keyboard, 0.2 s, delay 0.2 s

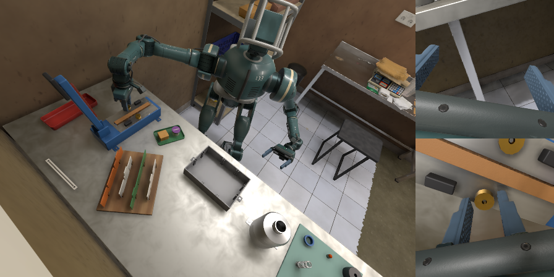R -238 694 620, -1 100 0, -8 0 -100, 32. L 527 841 490, -80 7 -60, -52 42 74, 110. Base. Camera 1585, 16 81 57, 98 -19 0

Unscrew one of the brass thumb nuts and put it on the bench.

R> r1 e24
